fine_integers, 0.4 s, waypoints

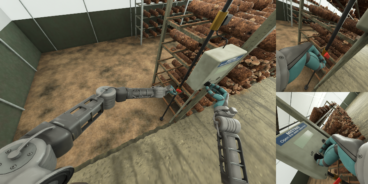R 770 -79 1055, 47 88 0, 88 -47 0, 27, tips 15 24 125, 21 66 126, 4 67 125, -12 68 122. L 774 80 847, 36 -70 -62, -86 -50 6, 0, tips 14 -41 124, 22 -51 126, 4 -49 125, -12 -51 122. Base. Camera 218 45 1488, 46 37 -81, 62 -78 0
77004,-7854,105532,-15644,-9399,-15584,2697,1545,2421,12455,2092,6554,12561,417,6681,12514,-1236,6763,12176,77426,8027,84688,21522,-11980,9979,0,1411,-4096,12351,2211,-5068,12579,397,-4899,12493,-1236,-5077,12184,0,0,0

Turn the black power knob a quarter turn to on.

77381,-7043,105532,-15652,-9391,-15588,1322,1452,3218,12458,2096,6148,12581,418,5877,12517,-1236,5959,12178,70442,11675,83888,21471,-12056,10088,0,1407,-4401,12308,2130,-4814,12481,429,-4929,12392,-1239,-5109,12196,18,27,10
